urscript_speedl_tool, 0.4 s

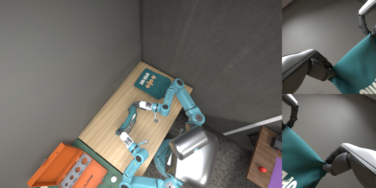R -59 977 357, -70 68 22, -65 -74 21, 0, tips 18 37 124, 21 53 126, 9 52 126. L -161 977 170, -55 68 49, 50 74 -45, 1, tips 16 -38 125, 22 -55 126, 4 -53 126. Base. Camera 1385, -2 91 42, 100 2 0

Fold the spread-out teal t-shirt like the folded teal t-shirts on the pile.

speedl(in_tool([0.000, 0.002, -0.006, -0.02, 0.00, -0.01]), a=5) # right
rq_move(255) # right
set_thumb([0.000, 0.000, 0.000]) # right
set_index([0.000, 0.000, 0.000]) # right
set_middle([0.000, 0.000, 0.000]) # right
speedl(in_tool([0.001, -0.003, -0.006, 0.02, -0.01, -0.01]), a=5) # left
rq_move(255) # left
set_thumb([0.000, 0.000, 0.000]) # left
set_index([0.000, 0.000, 0.000]) # left
set_middle([0.000, 0.000, 0.000]) # left
set_base([0.000, 0.000, 0.000])
